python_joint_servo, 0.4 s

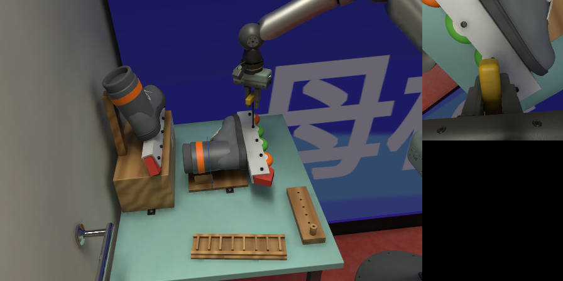R joints 51 45 40 82 -31 64 -62, 576 -258 205, 0 0 -100, 83 -55 0, 17. Torso joints 582. Base. Camera 750 792 833, -2 -81 -58, -99 8 -7
arm.servo_j([0.884, 0.790, 0.704, 1.438, -0.540, 1.116, -1.073])
arm.gripper.move(0.017)
torso.move(0.582)
base.move(0.000, 0.000, 0.000)

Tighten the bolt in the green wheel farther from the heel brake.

arm.servo_j([0.897, 0.807, 0.725, 1.444, -0.565, 1.108, -1.204])
arm.gripper.move(0.000)
